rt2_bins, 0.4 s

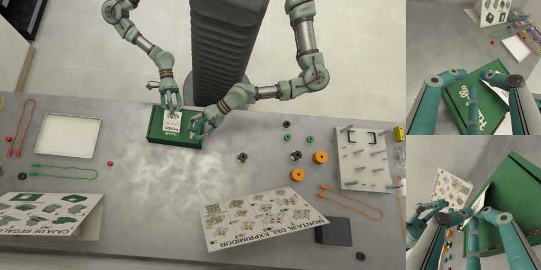R 558 -85 129, 85 48 -24, -24 -6 -97, 3, tips 0 -9 147, 8 5 146, -8 5 146. L 623 37 165, 65 -54 -53, 1 -70 72, 26, tips 0 21 146, 18 -10 146, -18 -10 147. Base. Camera 925 162 1149, -29 -8 -95, -33 94 2

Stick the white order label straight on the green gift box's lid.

0 125 127 121 125 139 128 250 128 128 128 128 128 128 128 128 128 128 128 128 128 128 128 209 128 128 128 128 128 128 128 128 128 128 128 128
